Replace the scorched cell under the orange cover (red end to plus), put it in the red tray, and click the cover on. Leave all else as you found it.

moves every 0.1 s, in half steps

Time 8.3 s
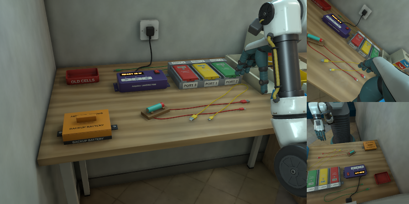C530 R570576413500600500472500596096t515488623i521606624m504606625r487607622l472604602e576587340

R499496498
E492501
E470502
E439504
E405507
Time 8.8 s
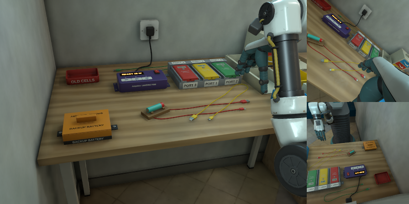C530 R570576413500600500472500596096t515488623i521606624m504606625r487607622l472604602e576587340

E376509
E355511
E345512
E347511
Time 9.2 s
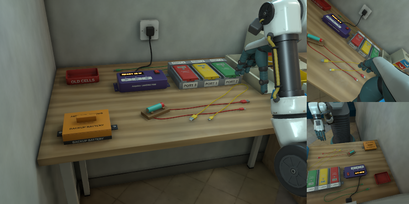C530 R570576413500600500472500596096t515488623i521606624m504606625r487607622l472604602e576587340

E362510
E387508
E421506
hold
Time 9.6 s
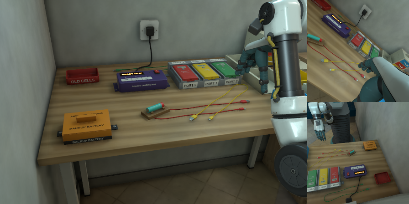C530 R570576413500600500472500596096t515488623i521606624m504606625r487607622l472604602e576587340

hold
hold
hold
hold
hold
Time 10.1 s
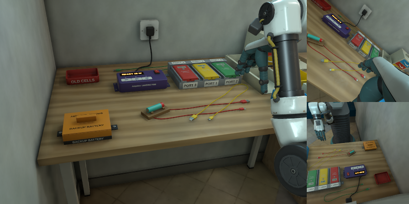C530 R570576413500600500472500596096t515488623i521606624m504606625r487607622l472604602e576587340

hold
Rm500499500
Ri498500500m500488501r500494501l500499500
Ri496500500m500457488r500467498l502482507
Ri495500500m502442464r502438474l505451500
Ri496500500m502454454r502443453l507437475
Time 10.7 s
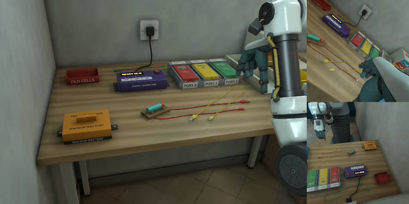C530 R570576413500600500472500596083t515488623i518606624m504565614r487572619l473585609e576587340

Rm502478464r503467451l505454453
Rr502492470l503481460
Rm500498493r500499490l500499479
Rm500500495l501500496
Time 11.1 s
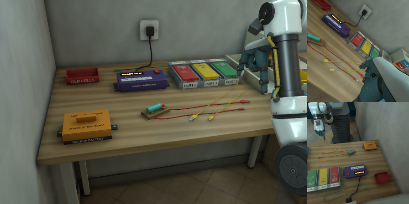C530 R570576413500600500472500596072t515488623i515605624m506543578r490540570l478538563e576587340

Rr500501496l501501496 B500500502
Rl500501497 B500499508
Rl500501498 B500497517
Rr500500499 B500495528
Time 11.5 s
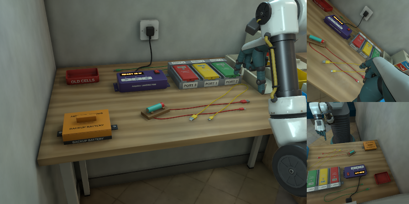C530 R566576413500600500470500595072t515488623i515605624m506544574r490541566l478539560e575587340

B500493538
B501492548
B501491556
B501490564
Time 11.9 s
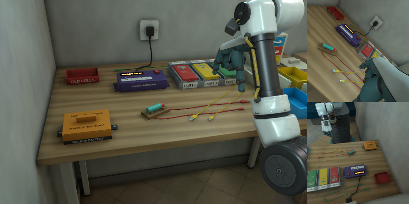C530 R550576413500600500458500591072t515488623i515605624m506544574r490540566l479539560e568587341

B501488571
R500496496 B501487576
B501487580
B501486583
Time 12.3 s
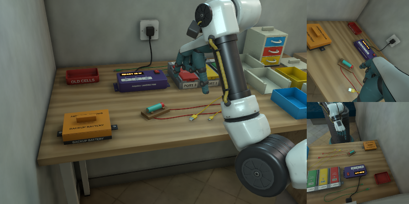C530 R523576407500600500440500580072t515488623i515605624m506544574r490540566l479539560e555587341

B501486585
B501486585
B501486586
B501486584
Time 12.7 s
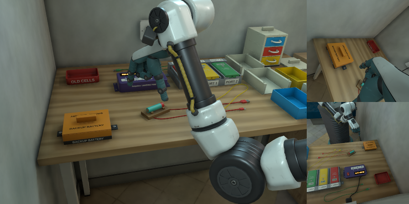C530 R498576395500600500424500565072t515488623i515605624m506544574r490540566l479539560e542587337

B501486580
B501487577
B501488571
B501490564
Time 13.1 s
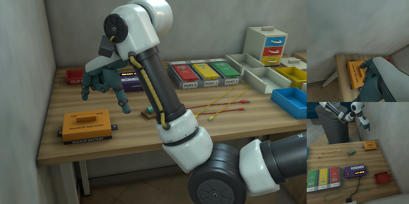C530 R472576376500600500411500545072t515488623i515605624m506544574r490540566l479539560e531587331

B501491556
B501492547
B500493539
B500495529
